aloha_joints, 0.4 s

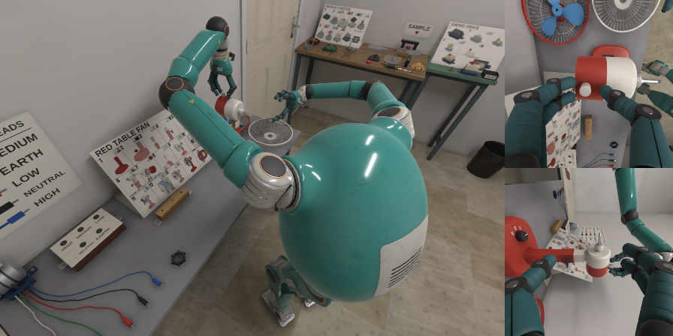R joints 81 66 -75 76 4 77 67, 499 -121 238, -26 97 1, -5 -3 100, 89, tips 0 -54 146, 12 53 147, -12 53 147. L joints 120 48 -69 73 -79 100 -100, 575 97 333, 8 -6 -99, -89 -45 -4, 31, tips 0 23 145, 12 -25 146, -12 -26 146. Torso joints 432. Base. Camera -226 452 796, 59 -37 -71, -51 -86 2
[2.094, 0.842, -1.208, 1.267, -1.380, 1.737, -1.751, 0.25, 0.000, 0.023, 0.145, 0.012, -0.025, 0.146, -0.012, -0.026, 0.146, 1.421, 1.147, -1.315, 1.335, 0.066, 1.337, 1.173, 0.71, 0.000, -0.054, 0.146, 0.012, 0.053, 0.147, -0.012, 0.053, 0.147, 0.432, 0.000, 0.000, 0.000]

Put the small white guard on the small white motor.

[2.121, 0.860, -1.184, 1.249, -1.349, 1.766, -1.732, 0.24, 0.000, 0.025, 0.145, 0.012, -0.025, 0.146, -0.012, -0.025, 0.146, 1.478, 1.208, -1.376, 1.318, -0.048, 1.307, 1.247, 0.53, 0.000, -0.041, 0.146, 0.012, 0.042, 0.147, -0.012, 0.041, 0.147, 0.432, 0.000, 0.000, 0.000]
